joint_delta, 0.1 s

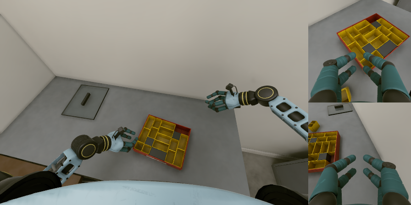R joints 21 65 -34 92 110 -54 22, 501 -271 182, 31 68 -67, 91 -42 0, 15, tips 19 -16 131, 19 16 131, -19 16 131, -19 -16 131. L joints -38 38 -10 134 46 -47 55, 308 120 115, 39 -59 -71, -83 -56 1, 15, tips 19 16 131, 19 -16 131, -19 -16 131, -19 16 131. Torso joints 878. Base. Head 3 56. Camera 123 3 707, 56 3 -83, 5 -100 0

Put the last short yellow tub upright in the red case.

R500499499499499501500499t500500500i500500500m500500500r500500500 L408468596507487555533499i500500500m500500500r500501500 T501 B500500500 E500500
